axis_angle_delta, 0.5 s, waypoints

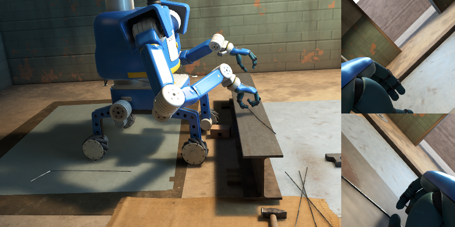R 489 -82 223, 14 4 -99, 94 32 14, 4, tips 18 33 107, 18 61 107, 6 43 74. L 469 290 325, 37 3 -93, -92 -8 -38, 28, tips 15 -25 125, 21 -68 125, 4 -68 125. Base. Camera 553 -1692 784, -25 91 -33, 97 24 -8

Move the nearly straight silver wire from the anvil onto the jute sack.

right position: -0.1 0.0 -3.0; rotation: 0.16 0.98 0.07 0.4; thumb: 0.0 0.0 0.0; index: 0.0 0.0 0.0; middle: 0.0 0.0 0.0
left position: 0.0 0.0 0.0; thumb: 0.0 0.0 -0.1; index: 0.0 0.0 0.0; middle: 0.0 0.0 0.0
base: 0.0 0.0 0.0
